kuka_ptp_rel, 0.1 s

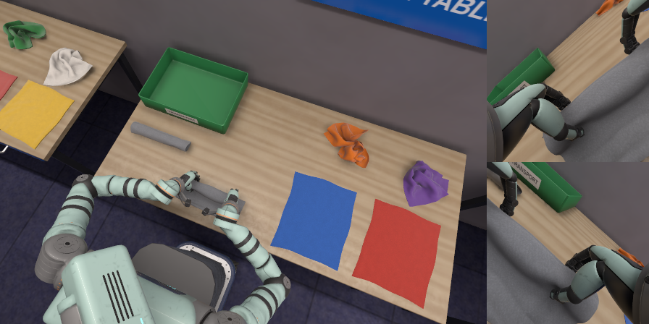R joints 33 28 -42 121 46 -109 97, 439 -70 43, 0 14 -99, 100 0 0, 33, tips 13 11 105, 17 57 106, 3 56 105. L joints 45 43 -57 122 52 -99 110, 441 90 42, 0 -14 -99, -100 0 0, 33, tips 11 -13 105, 18 -58 106, 3 -58 106. Torso joints 244. Base. Camera 247 -209 1122, 31 13 -94, 39 -92 0

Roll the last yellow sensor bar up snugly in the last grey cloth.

R: PTP_REL {A1 0.31, A2 -0.24, A3 0.64, A4 0.58, A5 1.16, A6 -1.54, A7 0.43}
R: GRIP(18.3)
L: PTP_REL {A1 0.53, A2 0.06, A3 0.56, A4 0.47, A5 1.29, A6 -1.08, A7 0.35}
L: GRIP(17.6)
